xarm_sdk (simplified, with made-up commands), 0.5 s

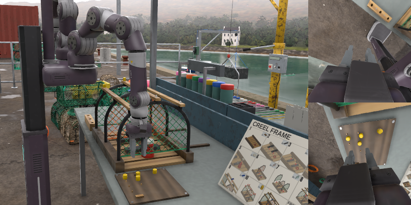R 209 -491 124, -1 1 -100, 100 -2 -1, 36. L 36 468 470, 0 1 -100, 25 -97 -1, 40. Base. Camera -241 -1592 591, 41 88 -21, 91 -42 2
right.set_servo_cartesian([208.7, -491.4, 123.5, -179.6, -0.7, 88.9])
right.set_gripper_position(324)
left.set_servo_cartesian([36.4, 468.2, 470.1, -179.7, -0.2, 14.7])
left.set_gripper_position(362)
base.move(0.0, 0.0, 0.0)

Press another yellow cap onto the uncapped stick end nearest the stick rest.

right.set_servo_cartesian([207.5, -493.8, 77.6, -180.0, -0.2, 87.6])
left.set_servo_cartesian([36.4, 468.3, 470.0, -179.7, -0.2, 14.7])
base.move(0.1, -0.3, 0.0)
